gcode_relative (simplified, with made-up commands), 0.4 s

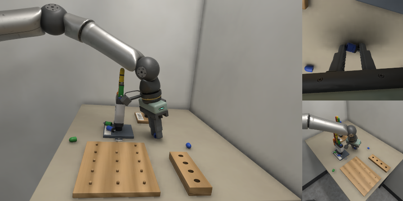R 732 43 16, 25 9 -96, -36 93 0, 25. Base. Camera 577 -678 281, 17 96 -20, 98 -15 10

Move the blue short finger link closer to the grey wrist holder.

G91 G1 X0.1 Y0.0 Z-1.3 A0.2 B0.4 C0.0 S40.4
